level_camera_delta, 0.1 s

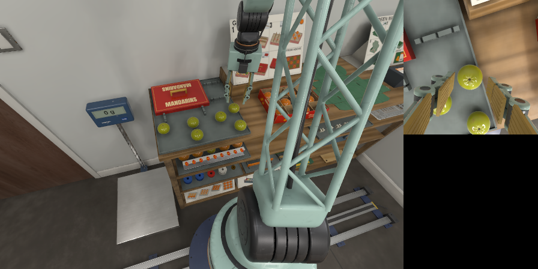R 166 542 645, 1 100 0, 99 -1 -17, 62. Camera 640, 0 79 61, 100 0 0

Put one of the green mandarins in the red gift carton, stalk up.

R500503500500500501500
